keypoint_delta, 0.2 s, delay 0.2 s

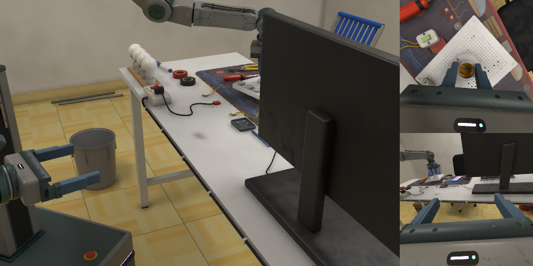R -234 431 743, 80 7 59, 59 5 -81, 110. L 233 545 1576, 9 95 29, 96 0 -27, 33. Camera 634, -1 45 89, 100 2 0

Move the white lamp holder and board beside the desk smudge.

R500500500500500500499500500 L442492494451502521470501467
